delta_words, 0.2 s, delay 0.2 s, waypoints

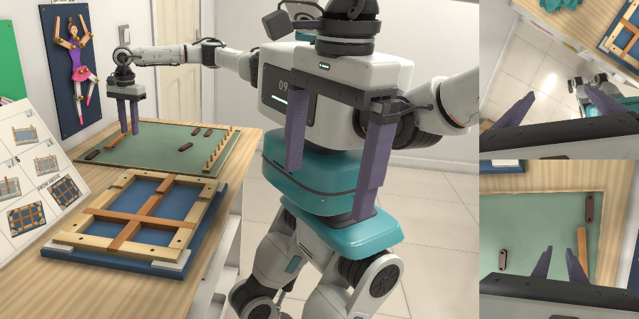R -376 465 1251, 0 100 0, -93 1 36, 35. L 117 224 429, 0 100 0, -46 0 89, 128. Base. Camera 537, 1 41 91, 100 -3 0

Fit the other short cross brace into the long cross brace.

R left 57 down 11 away 58 ccw 13 L right 0
